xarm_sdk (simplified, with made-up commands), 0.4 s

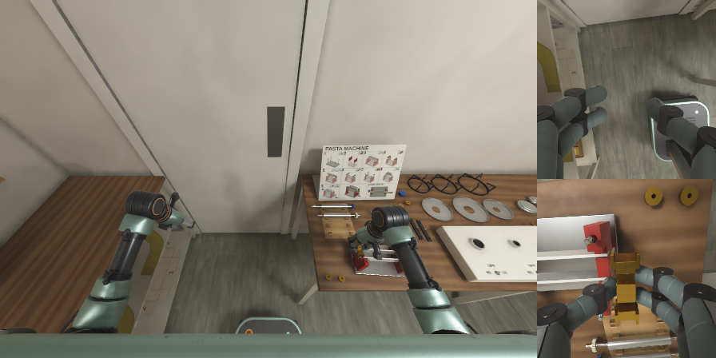R 396 -351 131, 0 1 -100, 6 100 1, 10, tips 0 -15 144, 12 13 146, -12 12 146. L 458 330 197, 24 0 -97, -16 -99 -4, 36, tips 0 27 146, 12 -26 147, -12 -26 147. Base. Head 0 49. Camera 131 -1 843, 65 0 -76, 0 -100 0
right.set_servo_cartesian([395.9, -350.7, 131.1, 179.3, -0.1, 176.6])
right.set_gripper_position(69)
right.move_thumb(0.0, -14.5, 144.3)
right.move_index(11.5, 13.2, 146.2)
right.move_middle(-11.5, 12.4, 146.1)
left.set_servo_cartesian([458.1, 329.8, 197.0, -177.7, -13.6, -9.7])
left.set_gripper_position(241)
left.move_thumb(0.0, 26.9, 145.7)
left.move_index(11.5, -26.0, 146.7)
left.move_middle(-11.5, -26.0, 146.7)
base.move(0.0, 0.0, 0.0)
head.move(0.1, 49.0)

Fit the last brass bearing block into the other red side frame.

right.set_servo_cartesian([396.1, -360.1, 129.9, 178.8, 0.8, 177.1])
right.set_gripper_position(0)
right.move_thumb(0.0, 4.4, 135.4)
right.move_index(11.5, -1.3, 139.5)
right.move_middle(-11.5, -2.8, 139.3)
left.set_servo_cartesian([458.0, 330.1, 196.9, -177.7, -13.6, -9.7])
left.set_gripper_position(245)
left.move_thumb(0.0, 26.8, 146.0)
left.move_index(11.5, -26.5, 146.8)
left.move_middle(-11.5, -26.5, 146.8)
